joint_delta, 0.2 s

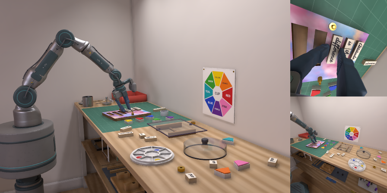R joints 8 31 103 8 26 73, 655 -72 41, 34 1 -94, 94 4 34, 28. Torso joints 56. Base. Camera -77 -1705 414, 46 87 -16, 88 -47 -3

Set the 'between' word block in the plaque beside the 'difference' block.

R499491498493510512500
